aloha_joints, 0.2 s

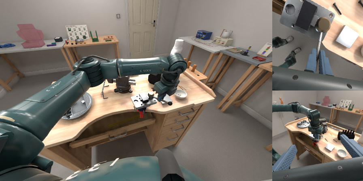R joints 25 60 19 102 129 -89 126, 399 -321 646, 28 92 -27, 95 -22 24, 110. L joints 86 7 -85 81 -103 97 121, 488 -11 407, 12 11 -99, 74 -67 2, 8. Torso joints 490. Base. Head 14 41. Camera 111 21 776, 73 19 -66, 25 -97 0
[1.503, 0.126, -1.492, 1.417, -1.795, 1.700, 2.109, 0.08, 0.432, 1.046, 0.337, 1.780, 2.251, -1.560, 2.191, 1.00, 0.490, 0.000, 0.000, 0.000, 0.253, 0.722]

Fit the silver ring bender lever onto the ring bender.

[1.513, 0.116, -1.519, 1.439, -1.828, 1.716, 2.137, 0.00, 0.431, 1.047, 0.338, 1.782, 2.251, -1.559, 2.192, 1.00, 0.490, 0.000, 0.000, 0.000, 0.252, 0.722]
